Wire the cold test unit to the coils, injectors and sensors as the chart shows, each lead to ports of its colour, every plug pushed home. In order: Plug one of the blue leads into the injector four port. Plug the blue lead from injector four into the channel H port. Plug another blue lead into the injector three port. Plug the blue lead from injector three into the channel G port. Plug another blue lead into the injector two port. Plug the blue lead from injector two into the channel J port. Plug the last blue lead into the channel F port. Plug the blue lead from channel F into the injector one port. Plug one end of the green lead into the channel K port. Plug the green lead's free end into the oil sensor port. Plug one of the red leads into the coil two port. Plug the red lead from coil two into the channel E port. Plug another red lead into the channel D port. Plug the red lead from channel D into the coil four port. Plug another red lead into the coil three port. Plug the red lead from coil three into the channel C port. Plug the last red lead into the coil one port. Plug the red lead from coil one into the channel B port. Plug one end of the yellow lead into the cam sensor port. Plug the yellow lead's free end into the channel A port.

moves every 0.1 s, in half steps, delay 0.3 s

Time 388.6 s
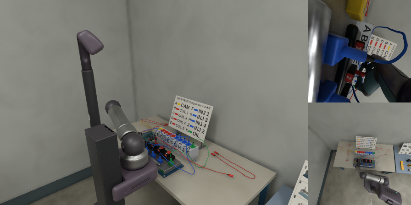C519 R496700590585540465540496592008t515530606i518563608m506544564r490543556l478542550e429602536

R469478510m500501503r500499504l500500503
R465458512500502503500m500500502r500500502l500500502
R464440513500504506500r500500502l501499502e502456486
R474418511500510508500t500503499i500497499r500500501e510440482
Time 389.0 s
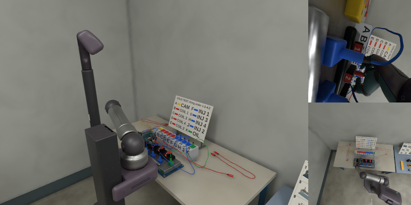C519 R494698591585540465540496592016t517525606i517569608m506543572r490540564l478540557e429601535

R482404508502514513500t501500500i499500500r500500501
R495400503504520517500t500503499i500497499m500500499r500500499
R506400500505524521500t500499500i500500501m500500501r500500501
R514408494508526521500t500502499i500497499m500500499r500500499
